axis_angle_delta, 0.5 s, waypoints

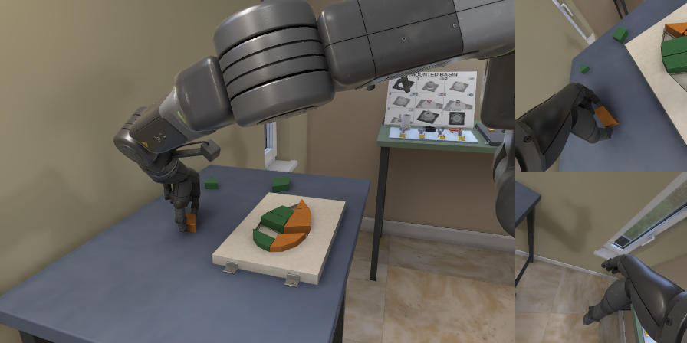R 314 -429 1068, 0 0 -100, 98 -17 0, 96, tips 15 -12 123, 21 106 124, 4 106 125, -13 107 122, -28 104 102. L 542 262 881, 1 -1 -100, -35 94 -2, 29, tips 15 -15 125, 15 -75 126, 6 -44 74, -10 -40 66, -22 -39 59. Camera 84 748 1201, 49 -81 -33, -86 -51 -3

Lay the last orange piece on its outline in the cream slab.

right position: 0.0 -0.1 0.0; rotation: 0.41 0.36 0.84 0.5
left position: -0.1 0.0 1.4; rotation: 0.04 0.03 1.00 1.5; gripper: 1.1; thumb: 0.1 -1.1 -0.2; index: 0.1 1.2 -0.2; middle: 0.0 0.0 -0.3; ring: 0.0 0.0 -0.3; little: 0.1 0.0 -0.3
